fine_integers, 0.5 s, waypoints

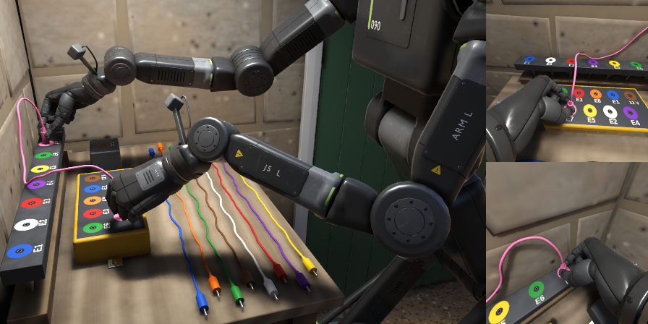R 722 -236 125, 44 42 -79, 73 -68 5, 1, tips 17 36 124, 17 57 125, 7 45 63, -10 43 56, -22 42 51. L 545 33 74, 31 -53 -79, -89 -46 -3, 0, tips 17 -38 124, 16 -59 126, 7 -45 63, -10 -43 56, -22 -42 51. Base. Camera 465 724 460, -18 -90 -41, -98 19 2
72228,-23604,12507,-25427,-11414,-8970,54,1730,3561,12364,1651,5719,12546,658,4511,6299,-975,4342,5591,-2207,4189,5077,54460,3322,7413,23051,-14224,8198,0,1748,-3751,12365,1632,-5897,12602,683,-4533,6301,-992,-4269,5635,-2231,-4160,5093,0,0,0

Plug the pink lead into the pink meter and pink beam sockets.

72278,-23552,12579,-25493,-11364,-8677,0,1723,3461,12367,1648,5839,12557,655,4509,6284,-983,4359,5571,-2142,4186,5124,54476,3303,7523,23153,-14169,7846,0,1742,-3650,12367,1641,-6015,12610,667,-4494,6360,-1020,-4322,5659,-2204,-4164,5080,-13,-4,3
